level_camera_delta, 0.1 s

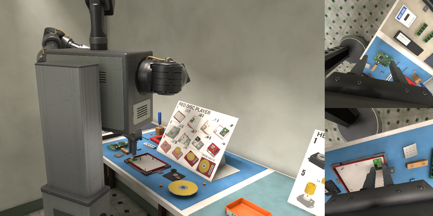R -145 567 1325, 0 100 0, -61 0 79, 20. L -345 401 1523, 0 100 0, 51 0 86, 63. Base. Camera 622, 0 25 97, 100 -1 0

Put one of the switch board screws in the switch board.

R530467486500506500500 L538538482500535500460
